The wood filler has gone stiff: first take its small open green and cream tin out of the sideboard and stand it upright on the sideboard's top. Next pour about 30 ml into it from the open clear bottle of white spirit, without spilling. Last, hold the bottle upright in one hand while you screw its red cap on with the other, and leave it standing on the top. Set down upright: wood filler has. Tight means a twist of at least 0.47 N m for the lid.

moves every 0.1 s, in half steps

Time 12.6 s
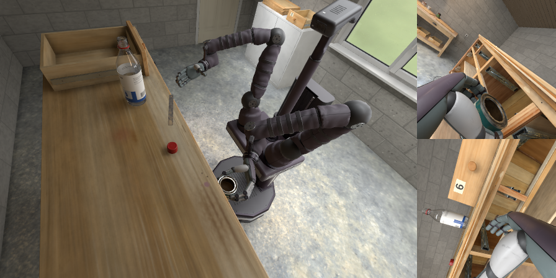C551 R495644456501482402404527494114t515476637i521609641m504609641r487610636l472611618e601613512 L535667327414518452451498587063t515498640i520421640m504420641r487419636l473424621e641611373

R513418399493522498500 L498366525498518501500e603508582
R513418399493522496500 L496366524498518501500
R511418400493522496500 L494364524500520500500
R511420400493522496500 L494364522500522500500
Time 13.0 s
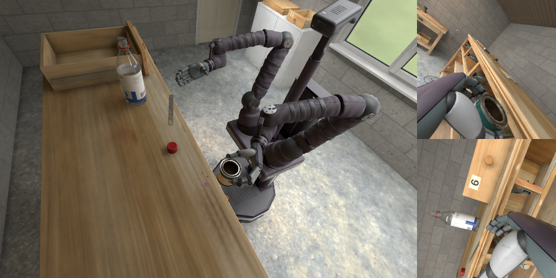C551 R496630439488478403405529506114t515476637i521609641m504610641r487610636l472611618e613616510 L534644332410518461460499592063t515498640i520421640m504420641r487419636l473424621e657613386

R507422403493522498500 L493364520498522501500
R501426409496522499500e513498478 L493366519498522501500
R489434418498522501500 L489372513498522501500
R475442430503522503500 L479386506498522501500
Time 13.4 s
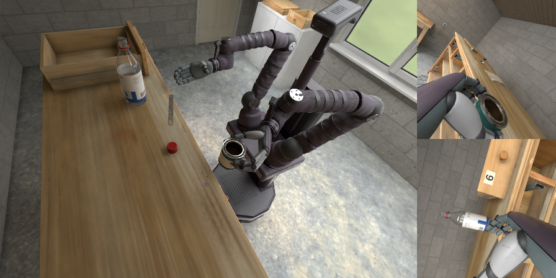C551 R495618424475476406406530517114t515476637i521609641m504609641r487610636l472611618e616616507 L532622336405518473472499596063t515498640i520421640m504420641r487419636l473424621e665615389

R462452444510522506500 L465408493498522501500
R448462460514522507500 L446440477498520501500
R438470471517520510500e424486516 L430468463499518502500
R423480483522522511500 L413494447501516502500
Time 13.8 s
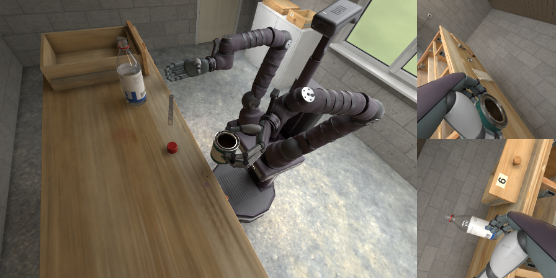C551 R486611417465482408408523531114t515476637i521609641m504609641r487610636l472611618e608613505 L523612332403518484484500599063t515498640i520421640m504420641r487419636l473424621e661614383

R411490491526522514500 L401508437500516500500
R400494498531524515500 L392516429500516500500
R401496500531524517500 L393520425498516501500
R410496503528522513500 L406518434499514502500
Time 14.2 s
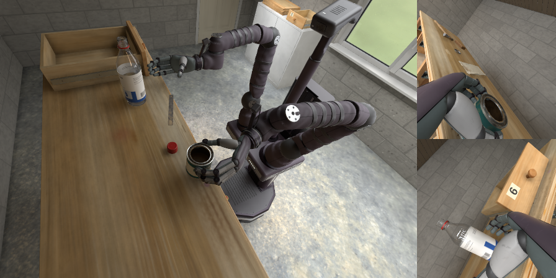C551 R468612416453495412412508546114t515476637i521609641m504610641r487610636l472611618e592610506 L504614320402518494494500600063t515498640i520421640m504420641r487419636l473424621e646612373

R427496505522518511500 L424514448501510502500
R456496506514512507500 L454508469501506502500
hold
hold
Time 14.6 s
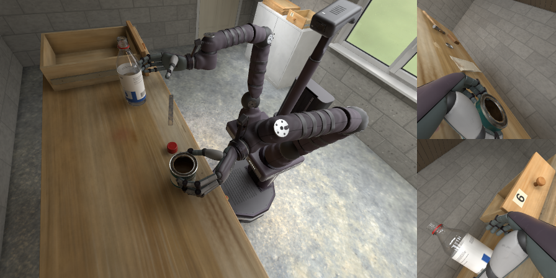C551 R460612416448500415415500552114t515476637i521609641m504609641r487610636l472611618e582610505 L496616315402517498497500600063t515498640i520421640m504420641r487419636l473424621e637612367

hold
hold
hold
hold
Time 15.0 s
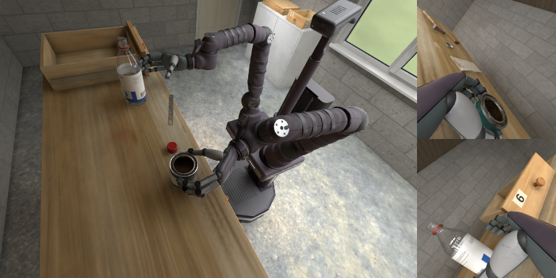C551 R460612416447500415415500553114t515476637i521609641m504609641r487610636l472611618e582610505 L496616315402517497497500600063t515498640i520421640m504420641r487419636l473424621e636612367

hold
R505496503 L503496503
hold
hold
hold
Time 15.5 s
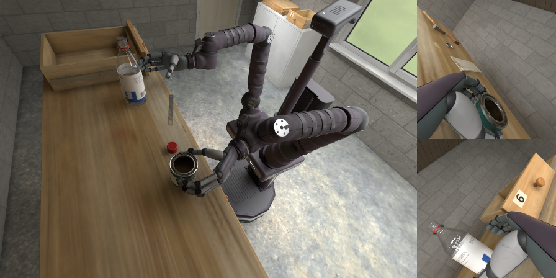C551 R461611416447500415415500553114t515476637i521609641m504609641r487610636l472611618e582610505 L496616315402517497497500600063t515498640i520421640m504420641r487419636l473424621e636612367

R493500488t500504502i500495500m500495500r500495500l500496502 L503506503
R480500472 L503516503
R465502453i500495500m500495500r500495500 L503522503
R456500443t500508501i500495500m500495500r500495500l500493501 L502522501
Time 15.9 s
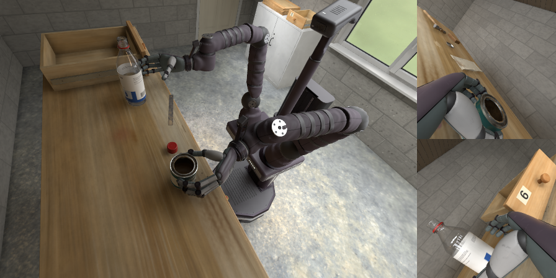C551 R457612412448501415415500552110t515479639i521604641m504604640r488605636l472607620e576611505 L496619315402517497497500600063t515498640i520421640m504420641r487419636l473424621e636612367

R450502437i500495500m500495500r500495500 L502518501
R450502435t500506500i500495500m500495500r500495500l500495500 L502516501
R449502433t500505500i500495500m500495500r500495500l500496499 L502512501
R450502437t500505500i500495500m500495500r500495500l500496500 L502508501
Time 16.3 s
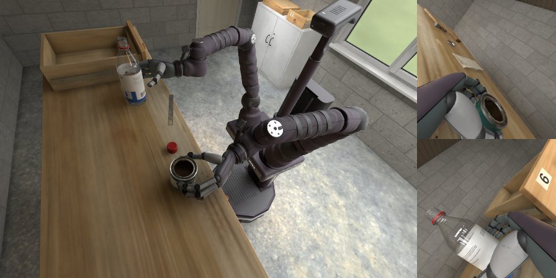C551 R448613401447501415415500553095t515488640i521598640m504598640r488598636l472599621e558614502 L496622315402517497497500600063t515498640i520421640m504420641r487419636l473424621e636612367

R457500441t500505500i500500501m500501500r500495500l500495500
R467500453t500505500i500501500m500502500r500495500l500495500
R480500470t500505500m500502500r500499500l500495500
Rt500505500i500501500r500501500l500501500
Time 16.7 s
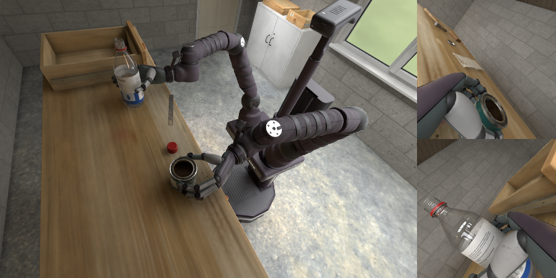C551 R441613392447501415415500553087t515496640i521597641m504598640r488593636l472592621e546618497 L496622315402517497497500600063t515498640i520421640m504420641r487419636l473424621e636612367

Rt500505500i500501500r500502500l500502500
Rt500505500l500501500
Rt499504500
Rt499503500
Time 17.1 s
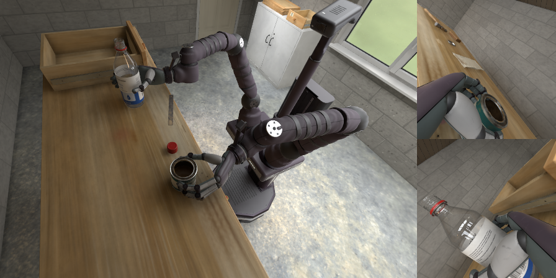C551 R441613391448500415415500552082t515501640i521598641m504598640r488595636l472594621e546619497 L496623315402517497497500600063t515498640i520421640m504420641r487419636l473424621e636612367

Rt500503500
hold
R501496504
Rt500499500i500499500m500499500l500502500
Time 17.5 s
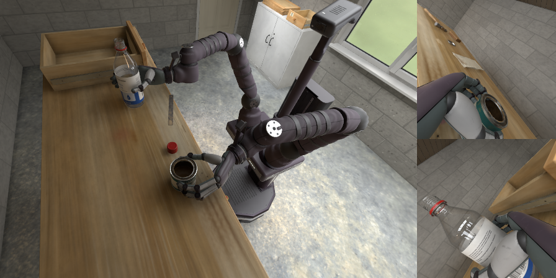C551 R441613391448500415415500552079t515504640i521598641m504598640r488595636l472594621e546619497 L496623315402517497497500600063t515498640i521421640m504420641r487419636l473424621e636612367

Rt500509500i500493500m500496500r500498500
Rt500501500i500495500m500495500r500495500l500495500
Ri500495500m500495500r500495500l500495500
Rt500497500i500495500m500495500r500495500l500495500
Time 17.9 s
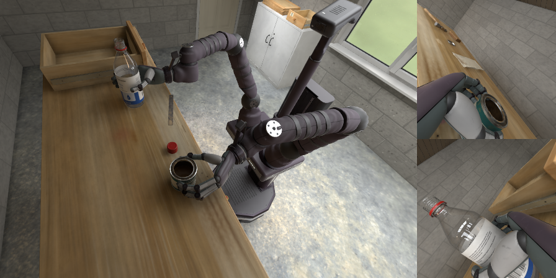C551 R441613392447500415415500553071t515506640i521592641m504593640r488590636l472591621e546619497 L496623315402517497497500600063t515498640i521421640m504420641r487419636l473424621e636612367

Ri500495500m500495500r500495500l500499500
Rt500499500i500495500m500495500r500495500 Lt499481498i501511498m500508498r500502501
Ri500495500m500495500r500495500 L504500501t499486499i500508499m500506499
Ri500495500m500495500r500495500 Lt500495500i500503500m500502500r500501500
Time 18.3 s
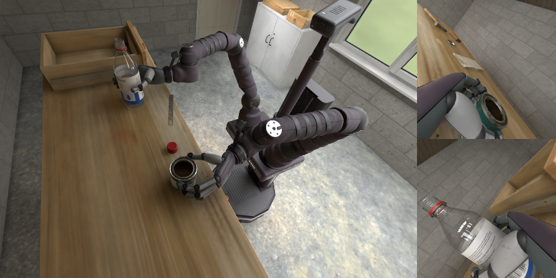C551 R441613392447500415415500553066t515505640i521586641m504587640r488584636l472590621e546619497 L496623315402517497497500600063t515498640i521421641m504420641r487419636l473424621e636612367

Rt500495500i500495500m500495500r500499500 Lt500501500i499499500m500499500r500499499l500499500
Ri500495500m500495500r500501500 Lt500503500i499497500m500497500r500497499l500496500
Rt500497500i500495500m500495500 L502498501t500505500i500495500m500495500r500495500l500494500
Rt500499500i500499500m500495500 Lt500515499i500484500m500485500r500485500l500478500
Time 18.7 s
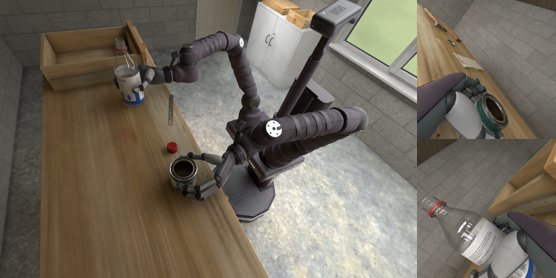C551 R441613392448500415415500552064t515501640i521580641m504581641r488584636l472590621e546619497 L496623315402517497497500600071t516502640i520417641m504416641r487415636l473420621e637612367

Rt500501500i500499500m500499500 Lt500516499i500482500m500483500r500483500l500480501
Rt501513500i500493499m500498499r500498500l500499500 Lr500488500
Rt501525498i499487497m500494498r500497500 Lt500503500l500497500
Rt502530496i499484496m500492498r500496499l500498500 Ll500496499
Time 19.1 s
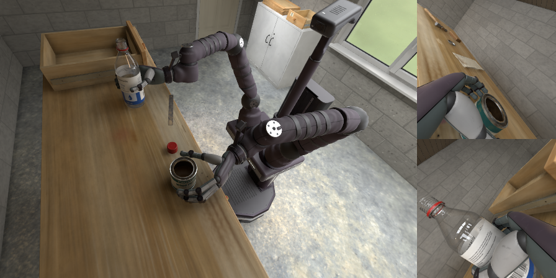C551 R441613392448500415415500552049t516512640i521575640m504577640r488582636l472589621e546619497 L496623315402517497497500600103t515518639i520399641m504400641r487399636l472400622e637612367

Rt501521497r500496499l500498500 L507496502
Rt501521496i500483496m500491498r500496500l500498500 L521480503
Rt501521496i500482496r500496500l500498500 L542462503
Rt501521495i499481496m500490498l500498500 L563442502496500499500
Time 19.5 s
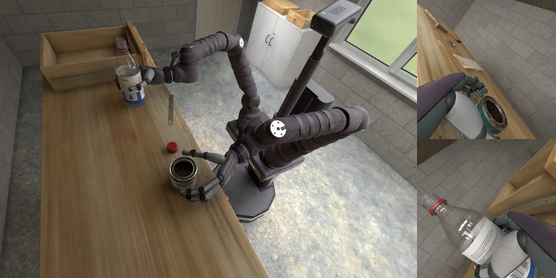C551 R441613391448500415415500552043t516516639i521574640m504575639r488579636l472587621e546619497 L499620315402517497497500600103t515517640i520399641m504399641r487399636l472396621e639612368

Rt501522495r500496500l500498500 L573434501491502498500
R503498503l500498500 L560442501482504496500i501500500
Rt500522496i499483496m500492498r500496500l500498500 L541458499474508497500
Rt500521496i500482496m500491499r500496500l500498500 L520476497465510495500
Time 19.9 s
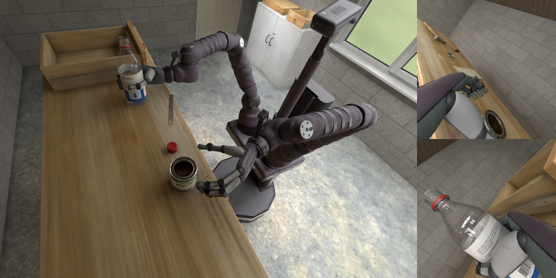C551 R441613392447500415415500553030t516523637i520568639m504568638r488574636l472585621e546619497 L509611315402519498499508600103t515517640i521399641m504399641r487399636l472396621e648612373

Ri500482496l500498500 L507484496459510494500
Rt501520496i499482496r500497499l500497500 L503490495457510493500
Rm500496499r500496499 L501492498457512493500
L501494496457512493500
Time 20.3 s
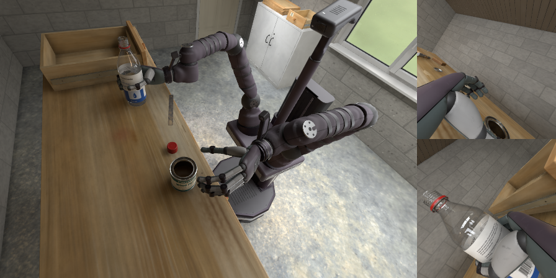C551 R441613392447500415415500553028t515523637i521567639m504565639r488571635l472584620e546619497 L509609314403523499506532594103t515517640i521399641m504399641r487399636l472396621e648612373

L501494496459510492500
L501494496459510492500
L503492495457510493500
L501490496457510493500
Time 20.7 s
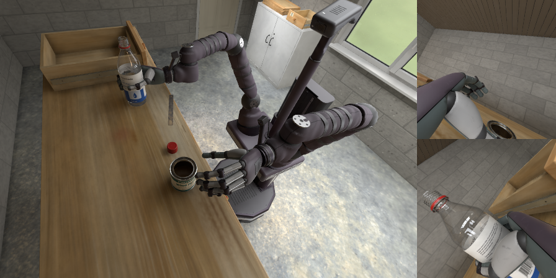C551 R441613392447500415415500553028t515523638i521567639m504564640r487571635l472584620e546619497 L510609313404527499515554583103t515517640i521399641m504399641r487399636l472396621e648613372

L501488496455510493500
L498488492456510491500
L497486490460510488500
L494484485462508483500
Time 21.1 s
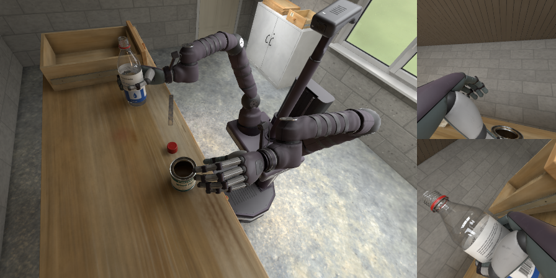C551 R441613391447500415415500553028t515523638i521567639m504564639r487571635l472584620e546619497 L509607311405532498523572565103t515517640i521399641m504399641r487399636l472396621e649614367

L492482479464506481500
L489480474465504478500
L486478471468504473500
L483474467471502470500
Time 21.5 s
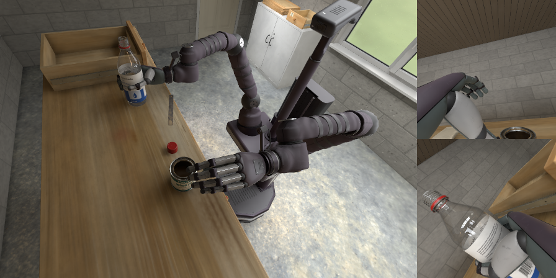C551 R441613391447500415415500553028t515523638i521567639m504564639r487571635l472584620e546619497 L507605307410543494535580548103t515517640i521399641m504399641r487399636l472396621e645614366

L482472463475500467500
L478472458478498464500
L477470452479498460500
L475468451479496460500
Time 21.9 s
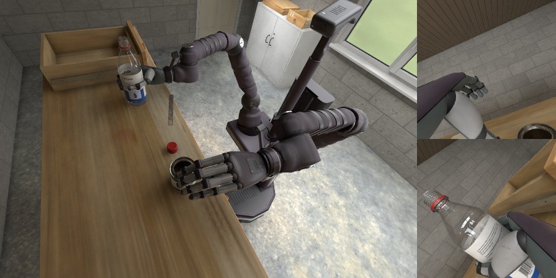C551 R441613392447500415415500553028t515523638i521567639m504564639r487571635l472584620e546619497 L504601299421560487553577537103t515517640i521399641m504399641r487399636l472396621e634613365

L475468451479496460500
L478472458482496463500
L482476463484496469500
L490484478489498480500
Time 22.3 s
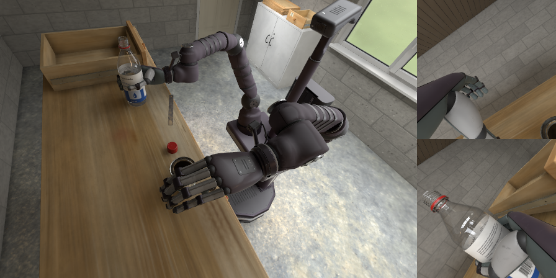C551 R441613391447500415415500553028t515523637i521567639m504564639r487571635l472584620e546619497 L500598291437575478568566530103t515517640i521399641m504399641r487399636l472396621e616615362

L495490491
Rt502519496m500496497
hold
hold
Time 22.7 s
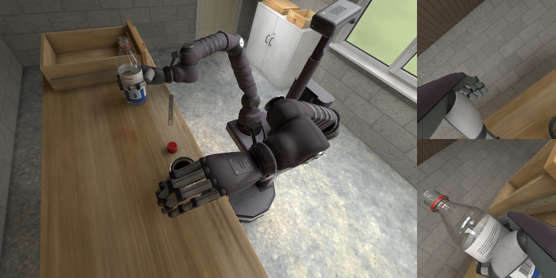C551 R441613392447500415415500553028t515523637i521567639m504564639r487570635l472584620e546619497 L500597289441577476571564529103t515517640i521399641m504399641r487399636l472396621e612616361

hold
R503488503
R502476501
R505462497501500502500
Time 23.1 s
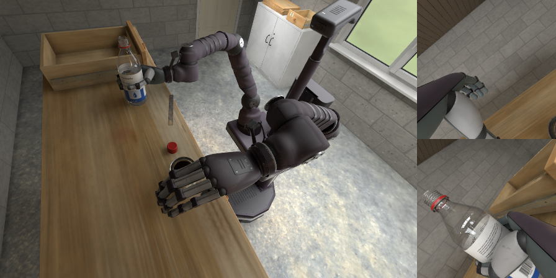C551 R441612392447501415415500553028t515523637i521567639m504564639r487570635l472584620e546619497 L499597289441577476571564529103t515517640i521399641m504399641r487399636l472396621e612616361

R510454485503498505500
R519460462513494511500
R528474435521488517500e471512477
R535486412528484521500
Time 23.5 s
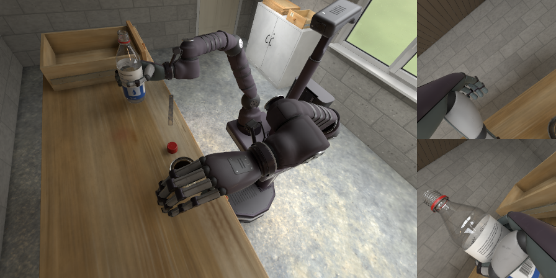C551 R443606386450503414414493550028t515523637i521567639m504564639r487570635l472584620e544619494 L500597289441577476571564529103t515517640i521399641m504399641r487399636l472396621e612616361

R540494400531484525500
R543496396532484527500
R544496393532482527500
R542496394532482527500t502519497m501496499r500496499
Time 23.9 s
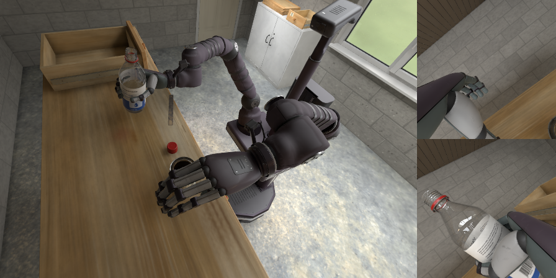C551 R450606368458512410412471538028t515523637i521567639m504564639r487570635l472584620e538622487 L499597289441577476571564529103t515517640i521399641m504399641r487399636l472396621e612616361

R543496396534482526500
R543498396534482526500
R543498396532482527500
R542498400532484529500i500484496m500497498l500498500
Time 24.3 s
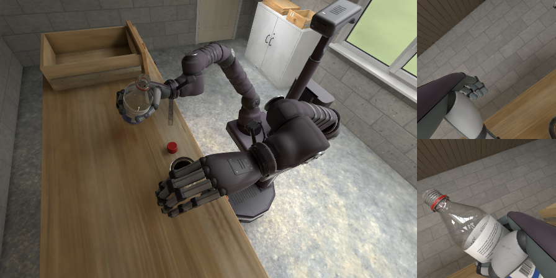C551 R457607349465524410415452521028t515522638i520567639m505564639r487570635l472583620e534625476 L500597289441577476571564529103t515517640i521399641m504399641r487399636l472396621e612616361

R539500407532486529500
R535504422532488529500
R532510440531490529500
R525514462529494530500
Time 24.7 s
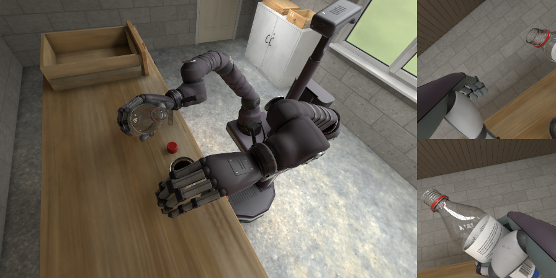C551 R463609334466535413423436504028t515522638i521567639m504564639r487570635l472583620e532629465 L500597289441577476571564529103t515517640i521399641m504399641r487399636l472396621e612616361

R521518478527496530500
R514520490525498531500
R509520495524500529500
R503518503524500527500
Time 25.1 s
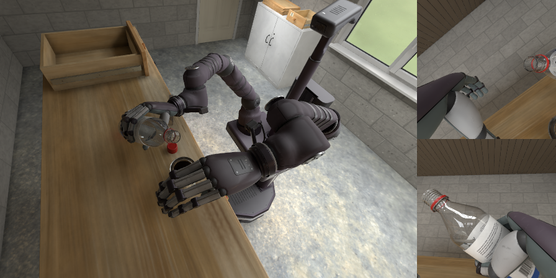C551 R465613331461541418436424492028t516522638i521567639m504564639r487570635l472583620e533629463 L500597289441577476571564529103t515517640i521399641m504399641r487399636l472396621e612616361

R500518506523500525500
R497516511521500523500
R495514512518500522500
R495512512517500518500
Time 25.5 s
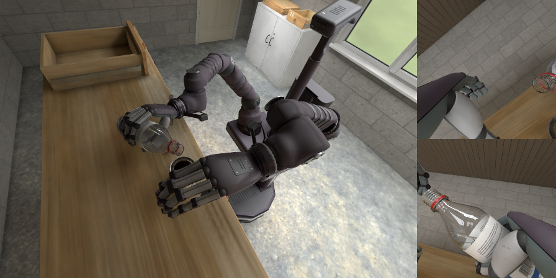C551 R464616331455545423448417482028t516522638i521567639m504564639r487570635l472583620e533628464 L500597289441577476571564529103t515517640i521399641m504399641r487399636l472396621e612616361

R496510509514500515500e493504506
R498506509509500510500
hold
hold
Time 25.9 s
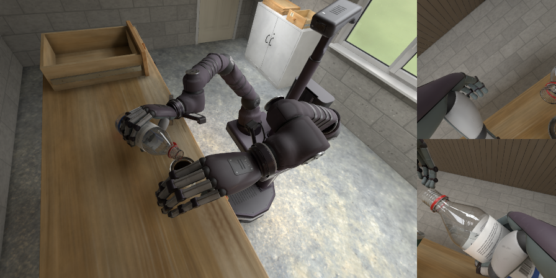C551 R463618333451546426453414477028t516522638i521567639m504564639r487570635l472583620e533628465 L499597289441577476571564529103t515517640i521399641m504399641r487399636l472396621e612616361

hold
Rt501519497i499485497r501496499
hold
hold
